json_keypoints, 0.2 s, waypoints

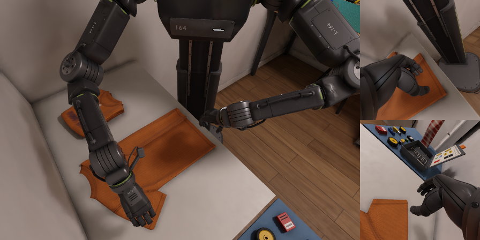R 598 -111 123, 0 0 -100, 71 70 0, 38, tips 13 14 104, 18 65 105, 3 65 105, -11 65 102, -23 67 92. L 283 76 123, 0 0 -100, 71 70 0, 38, tips 12 -14 104, 18 -64 105, 3 -64 105, -10 -65 103, -23 -67 92. Base. Camera 736 12 738, -60 -8 -79, -12 99 -1
{"right": {"points": [597.9, -111.6, 242.5, 577.0, -131.5, 122.5, 618.1, -90.7, 122.6], "thumb": [12.7, 14.1, 104.2], "index": [17.7, 64.8, 105.0], "middle": [3.4, 64.6, 105.3], "ring": [-10.6, 64.9, 102.4], "little": [-23.4, 66.6, 91.7]}, "left": {"points": [283.6, 75.8, 242.7, 303.8, 96.4, 122.7, 262.7, 55.9, 122.7], "thumb": [12.4, -14.1, 104.2], "index": [17.7, -64.5, 105.5], "middle": [3.3, -64.4, 105.2], "ring": [-10.3, -65.0, 102.5], "little": [-23.2, -66.8, 92.2]}, "base": [0.0, 0.0, 0.000]}

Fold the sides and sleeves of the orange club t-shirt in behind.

{"right": {"points": [597.6, -111.9, 192.5, 577.1, -131.4, 72.4, 618.0, -90.8, 72.7], "thumb": [12.9, 14.5, 104.1], "index": [17.7, 64.4, 105.0], "middle": [3.4, 64.4, 105.2], "little": [-23.4, 66.8, 91.7]}, "left": {"points": [283.6, 75.9, 192.7, 303.5, 96.2, 72.7, 262.9, 56.1, 72.8], "thumb": [12.5, -14.0, 104.2], "index": [17.7, -64.5, 105.4], "little": [-23.1, -67.0, 92.2]}, "base": [0.1, 0.1, 0.000]}
